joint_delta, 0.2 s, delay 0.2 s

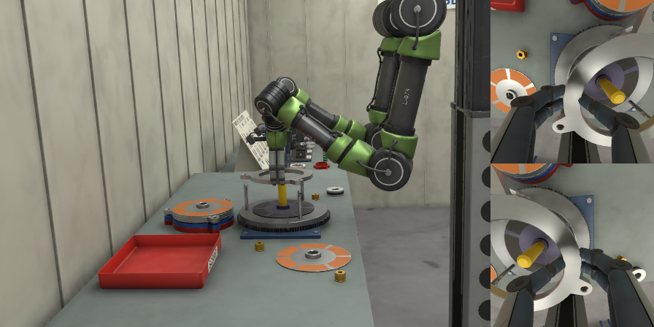R joints -13 4 122 40 -111 123, 439 -77 149, 0 -3 -100, 0 -100 3, 16, tips 0 -17 144, 12 16 147, -12 16 147. L joints -12 5 122 40 -111 123, 440 80 152, 0 3 -100, 0 -100 -3, 16, tips 0 17 143, 12 -16 146, -12 -16 146. Torso joints 673. Base. Camera 301 1611 519, 15 -97 -20, -99 -14 -6

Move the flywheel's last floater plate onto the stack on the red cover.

R513577433507483498485t500531484i500469483m500470484 L515581423507489493485t500471484i500526488m500525488
